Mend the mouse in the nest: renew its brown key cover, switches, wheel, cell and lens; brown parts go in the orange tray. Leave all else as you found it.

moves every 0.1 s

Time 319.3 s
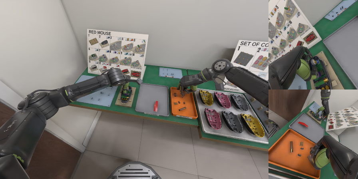C548 R571620349501600499403501526000t521544580i517548624m506544574r490540566l478539560e621568276 L488623364501600503483503401019t517476606i517429608m507455563r489457556l478458551e415581302 E500548

L494477501499501500500m500501503r500501502l500500502e496486504
L488473502498501500500i500501500m500501506r501503503l500501504e493481504
L486474502r500502506l500501503e493485502
L488479501498500500500m500500506r500501504l501502505
L493488500i500501499m499500506r500500503
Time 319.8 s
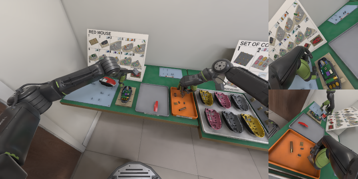C548 R571620349501600499403501526000t521544580i517548624m506544574r490540566l478539560e621568276 L483611365501600501483501402018t517476606i517430608m507456569r490460561l478460555e412574303 E500548

Lr500500502l500500503
Lr500500502l500500502
Lm500500501r500500502
Li500500501r500500502
Lt500502504i499496506m500500504
Lt501511514i500485515m499496522
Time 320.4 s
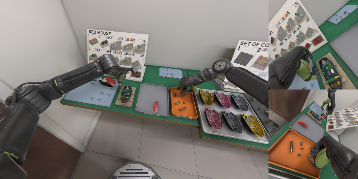C548 R571621349501600499403501526000t521544580i517548624m506544574r490540566l478539560e621568276 L483610365500600500483500402018t517476607i517430609m506457575r490460565l478461559e412573303 E500548

Lt502524518i503472517m499475543r500500501
Lt501532513i506471510m500451545
Lt500526504i505483502m501442529r500500501l501500501
Lt497514499i504491498m501462509
Li502496499m501479500
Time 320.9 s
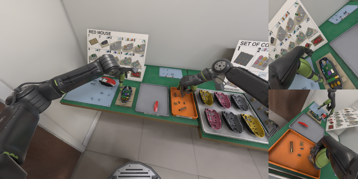C548 R571621349501600499403501526000t521544580i517548624m506544574r490540566l478539560e621568276 L483610365500600500483500402096t518511624i522397625m506401626r490460566l479461560e412573303 E500548

hold
Lt499501500m500496500
Lt499498500i500503501m500504500
L493499503500502500500t500489501i500509501m500513500
L484500509500504500500t500487501m500513500
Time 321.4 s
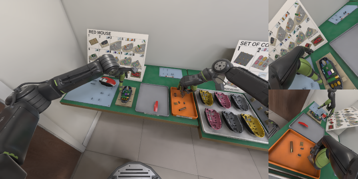C548 R571621349501600499403501526000t521544580i517548624m506544574r490540566l478539560e621568276 L482610365500600500481500402096t515510623i523398625m506399625r490460566l479461560e411573303 E500548

L473502517501507499500t500494501i500506500m500506500
L463503523501509499500i500505500m500503500
L457503526501510499500
L456504527501511499500t500501498
L465504522501509499500t500497499
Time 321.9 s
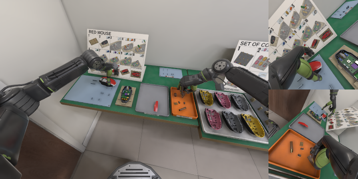C548 R571620349501600499403501526000t521544580i517548624m506544574r490540566l478539560e621568276 L463612378501600501465501406081t515503624i523407625m506407625r490460566l479461560e403572298 E500548

L477503515501506499500t500499500i500501500m500501500
L486505508501504500500t500492501i500505500m500504500r500500499l500500499
R500499499 L489509506t500498500i501501500m500500501r500500501l500501500
L492514503500501500500t500498500r500500501
L496517501500501500500m500498500r500500501e502504500
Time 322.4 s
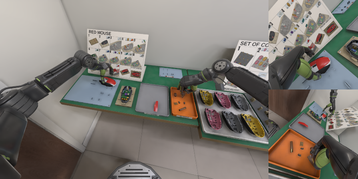C548 R571621349501600499403501526000t521544580i517548624m506544574r490540566l478539560e621568276 L455617383502600501459502409075t515498624i524409625m506408626r490460566l479461560e403574297 E500548

L499513500i500499500
Ll500499500
hold
hold
L499499499
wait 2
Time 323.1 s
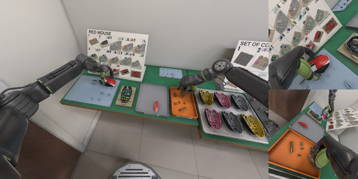C548 R571621349501600499403501526000t521544580i517548624m506544574r490540566l478539560e621568276 L455621383502600501459502409076t515498624i524408625m506408625r490460567l478461560e403574297 E500548

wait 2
L500503498
L501507498500500501500
L501508498
L500506499
L499506499
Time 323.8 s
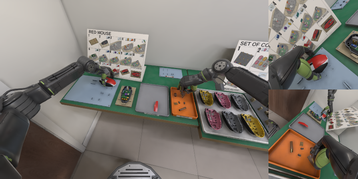C548 R571621349501600499403501526000t521544580i517548624m506544574r490540566l478539560e621568276 L455624383501600501458501409076t515498624i524408625m506408625r490460567l478461560e403576297 E500548

L499506499
hold
hold
hold
Lt500495500i500505500m500505500
hold
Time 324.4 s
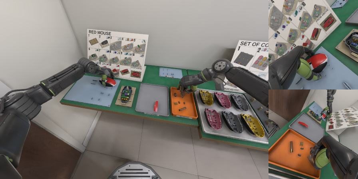C548 R571621349501600499403501526000t521544580i517548624m506544574r490540566l478539560e621568276 L455626383501600501459501409075t515498624i524409625m506408625r490460567l478461560e404576297 E500548

Lt500495500i500505500m500505500
Lt500495500i500505500m500505500
Lt500495500i500505500m500505500
Lt500495500i500505500m500505500
Lt500499500i500501500m500501500
Lt500488500i499505500m500505500r500500498l501500499
Lt501476498i499510499m500510498r500500497l501500497
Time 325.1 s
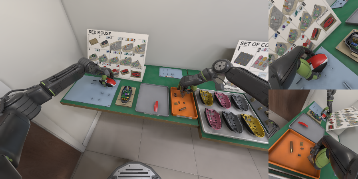C548 R571621349501600499403501526000t521544580i517548624m506544574r490540566l478539560e621568276 L455626383501600501458501409063t515494624i524416625m506415625r490460566l479461560e404576297 E500548

Lt502468496i499514499m500514498
Lm500513497r500500497
Lt502469495i499516498m500515497r500500497l500500498
Ll500500498
Lr500500497l501500498
Lr500500497l501499498
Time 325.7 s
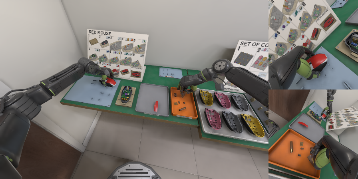C548 R571621349501600499403501526000t521544580i517548624m506544574r490540566l478539560e621568276 L455626383501600501459501409058t515490624i524419625m507417625r490460561l479460555e404576297 E500548

L500496499
L500490499r500499497l500500498
L499478499l500500498
L500464498500501500500
L501464497500503500500
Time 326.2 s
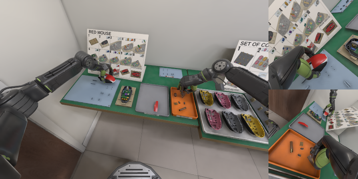C548 R571621349501600499403501526000t521544580i517548624m506544574r490540566l478539560e621568276 L455615383501600501457501410057t515490624i524419625m507417625r490459557l479460552e403573297 E500548

L503476495500505500500r499499499l500499499
L506489493500507500500
L508493491500510499500
L510495488500514500500r500498499l500499499
L513497486500517500500
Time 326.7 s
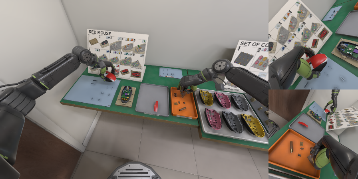C548 R571621349501600499403501526000t521544580i517548624m506544574r490540566l478539560e621568276 L460610378501600501441501419057t515490624i524419625m507417625r490458556l478458551e402571297 E500548

L515499484500518500500
L516499483500519500500
L516499483500519500500e503499502
L515499484500519500500
L515499484500519500500
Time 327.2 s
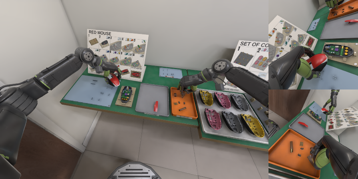C548 R571621349501600499403501526000t521544580i517548624m506544574r490540566l478539560e621568276 L468610370500600501417501445057t515490624i524419625m507417625r490457556l478458551e403571298 E500548

L515499483500519500500
L515499484500519500500
L515499484500519500500
L515499483499519500500
L515499483499519500500
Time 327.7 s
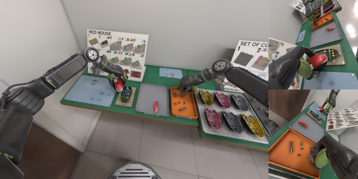C548 R571621349501600499403501526000t521544580i517548624m506544574r490540566l478539560e621568276 L477610362500600500403500477057t515490624i524419625m507417625r490457556l478458551e407573300 E500548

L515499484500519500500
L515499484500519500500
L515500484500519500500
L514502484500518500500
L511507486500515500500
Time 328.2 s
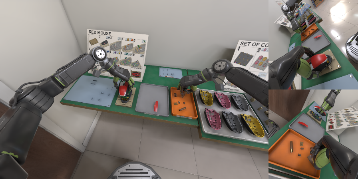C548 R571621349501600499403501526000t521544580i517548624m506544574r490540566l478539560e621568276 L485611354500600501401500512057t515490624i524419625m507417625r490457556l478458551e413574303 E500548

L507514491500510500500
L503514496
L500507498500501500500
hold
hold
hold
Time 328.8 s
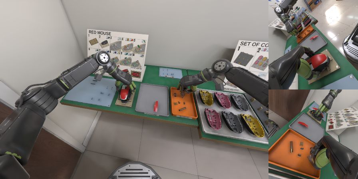C548 R571621349501600499403501526000t521544580i517548624m506544574r490540566l478539560e621568276 L486616352500600500402500518060t515492624i524418625m507417625r490457556l478458551e416576304 E500548

hold
L499499499
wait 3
L500503499500500499500e501500501
L501507499500501499500e502501501
L501508499
L501507499
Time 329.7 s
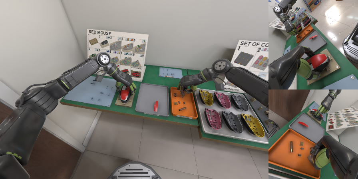C548 R571621349501600499403501526000t521544580i517548624m506544574r490540566l478539560e621568276 L487618352501600500402501519060t515492624i524418625m507417625r490457556l478458551e416577304 E500548

L499507499t503468494m499515497
L499505499
L499502499
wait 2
Lt501483499i500508500m500507499
Lt500500501i500500501m500501500
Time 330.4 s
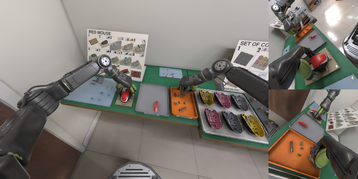C548 R571621349501600499403501526000t521544580i517548624m506544574r490540566l478539560e621568276 L487621352501600500402501519061t516493624i524417625m506416625r490457556l478458551e416578303 E500548

Lt500502500i500498500m500498500
Lt500504500i500496500m500496500
Lt500508499i500490499m500490500r500501502l500501501
Lr500503503l501503503
Lt499503500i500495500m500495500r500502506l500501504
Lt499499500r500501504l500501503
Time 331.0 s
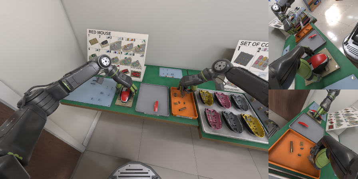C548 R571621349501600499403501526000t521544580i517548624m506544574r490540566l478539560e621568276 L487621352501600500402501519080t516502624i524407625m506407625r490460559l478460553e416578303 E500548

Lm500501500l501501506
Lt500498500r500499504
hold
Lr500500502
Lr500500502
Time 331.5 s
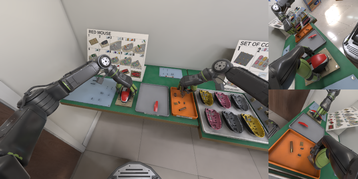C548 R571621349501600499403501526000t521544580i517548624m506544574r490540566l478539560e621568276 L487621352501600500402501519077t515499624i524408625m506407625r490459564l479461559e416578303 E500548

R498493499 L499495499r500501501
R497484499 L499487499
R494479499500501500500 L499482499
R489483499500502500500 L498483499r500500501
R482489500499504500500 L498487499
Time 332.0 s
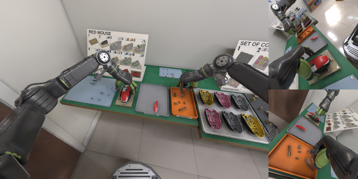C548 R568614349501600498404501528000t521544580i517548624m506544574r490540566l478539560e621566277 L487615353501600500402501519077t515499624i524408625m506407625r490460566l479461559e416576304 E500548

R473495501499506501500 L496490500500499500500
R463498501499508501500 L491493501500497500500
R454499501499509501500e489500515 L484495503500494500500
R448498501499510501500e486499519 L472497506500490500500
R447498501498511502500 L459499511500485500500
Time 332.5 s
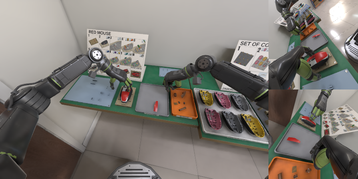C548 R546613350499600496410501543000t521544580i517548624m506544574r490540566l478539560e616566283 L478612355500600500400500507077t515499624i524408625m506407625r490460566l479461559e411574302 E500548

R447499501498512502500 L451500513500482500500
R447499502499512501500 L449498513500482500500e472494484
R448499501499511501500 L450499513500482500500
R448498501498511502500 L451499513500482500500
R448499501498512502500 L459500510500485500500
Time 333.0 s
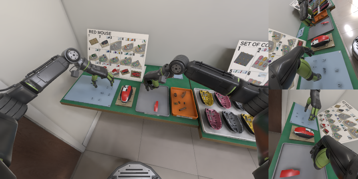C548 R518613351496600493421501561000t521544580i517548624m506544574r490540566l478539560e604568296 L452612362501600500404501474077t515499624i524408625m506407625r490460566l479461559e397573293 E500548

R448499502498512501500 L473499507500490501500
R449499501499511501500e463501522 L486501503500495501500
R451499501499511502500e462500520 L494504501500498501500
R458499501499510502500 L497505500500499500500
R470499500499507501500
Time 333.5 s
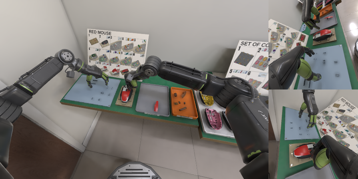C548 R493613352492599491434502575000t521544580i517548624m506544574r490540566l478539560e584569306 L446614364500600500406500467077t515499624i524408625m506407625r490460566l479461559e394573290 E500548

R483500500500504500500
R492501499
hold
hold
hold
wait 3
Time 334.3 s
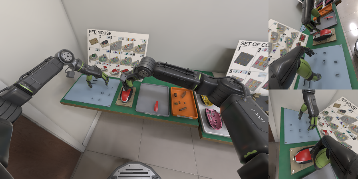C548 R489614352492599492436502577000t521544580i517548624m506544574r490540566l478539560e580569308 L446614364500600500406500467077t515499624i524408625m506407625r490460566l479461559e394573290 E500548

hold
hold
hold
R501499499500501500500
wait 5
R502499498 L502498499
hold
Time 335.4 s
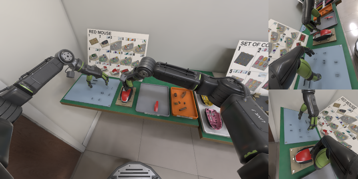C548 R490614352492599492437502577000t521544580i517548624m506544574r490540566l478539560e580569308 L446614364500600500406500467077t515499624i524408625m506407625r490460566l479461559e394573290 E500548

hold
hold
R501502500500500501500 L501499499
R502506500
R502506499
R501504498
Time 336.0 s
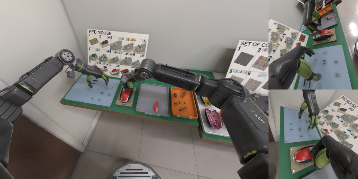C548 R490616352492599491437501577000t521544580i517548624m506544574r490540566l478539560e580571307 L446614364500600500406500467077t515499624i524408625m506407625r490460566l479461559e394573290 E500548

R501504498i499504502
R501506497
R502508497i499504502
R502510497i500502501
R502512496i500501500
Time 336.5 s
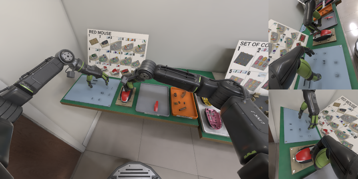C548 R490616353491599493437500577000t521544580i517546624m506544574r490540566l478539560e581571308 L446614364500600500406500467077t515499624i524408625m506407625r490460566l479461559e394573291 E500548

R502514496
R502516495
R503517494i499503501
Ri499505502
Ri499506502
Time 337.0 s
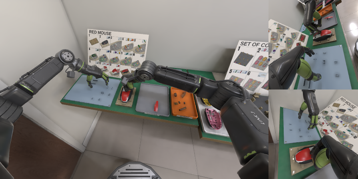C548 R490617353490599494437498577000t521544580i518546624m506544574r490540566l478539560e581572308 L446614364500600500406500467077t515499624i524408625m506407625r490460566l479461559e394573291 E500548

Ri499505502
Ri499504501
Ri499505501
Ri499504501
Ri499507502
Ri499508503
Ri500501501
Ri499505502
Ri500499500
Ri500501500 Lt500501500i499498500m500506499
